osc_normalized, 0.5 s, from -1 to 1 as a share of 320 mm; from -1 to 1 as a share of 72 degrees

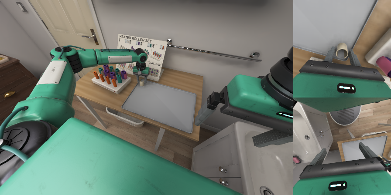R 269 -104 347, 0 1 -100, 0 100 1, 110. L 655 288 43, 0 0 -100, -16 99 0, 47. Camera 126 30 559, 58 24 -77, 38 -92 0

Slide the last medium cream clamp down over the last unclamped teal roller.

[0.000, 0.000, 0.000, 0.000, 0.000, 0.000, -1.00, 0.000, 0.000, 0.015, 0.000, 0.000, 0.000, 0.41]
